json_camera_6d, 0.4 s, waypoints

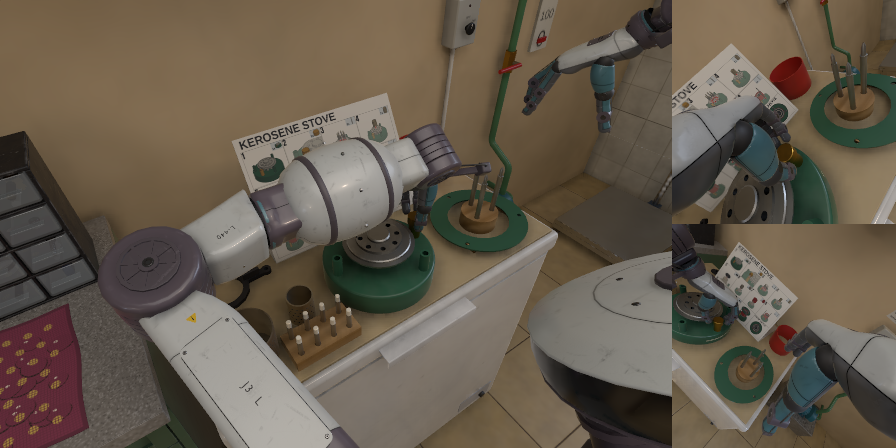R 460 -219 812, 6 75 66, -75 -40 53, 119, tips 21 -14 152, 30 130 154, 6 130 155. L 176 -21 900, 6 75 66, 10 65 -75, 39, tips 22 -28 154, 34 -87 154, 8 -88 155. Camera 720, -5 -75 -66
{"right": {"position": [0.460, -0.219, 0.812], "rotation": [-0.660, 0.524, -0.539, -0.749, -0.400, 0.528], "gripper": 0.119, "thumb": [0.021, -0.014, 0.152], "index": [0.030, 0.130, 0.154], "middle": [0.006, 0.130, 0.155]}, "left": {"position": [0.176, -0.021, 0.900], "rotation": [0.993, -0.114, 0.034, 0.100, 0.649, -0.754], "gripper": 0.039, "thumb": [0.022, -0.028, 0.154], "index": [0.034, -0.087, 0.154], "middle": [0.008, -0.088, 0.155]}}

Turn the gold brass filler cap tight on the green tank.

{"right": {"position": [0.461, -0.219, 0.811], "rotation": [-0.660, 0.524, -0.539, -0.749, -0.401, 0.527], "gripper": 0.119, "thumb": [0.021, -0.014, 0.152], "index": [0.030, 0.130, 0.154], "middle": [0.006, 0.130, 0.155]}, "left": {"position": [0.178, -0.022, 0.899], "rotation": [0.593, -0.551, 0.587, 0.803, 0.359, -0.475], "gripper": 0.039, "thumb": [0.022, -0.028, 0.154], "index": [0.034, -0.088, 0.154], "middle": [0.008, -0.088, 0.155]}}
